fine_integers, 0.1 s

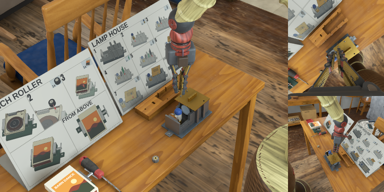R 560 -12 145, 1 1 -100, -56 -83 -1, 7. Base. Camera -283 883 1206, 56 -49 -67, -68 -73 -4
55979,-1226,14535,-29903,9233,-169,735,0,0,0

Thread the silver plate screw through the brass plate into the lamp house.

51386,-4954,14399,-30624,7017,-174,0,-3,18,0
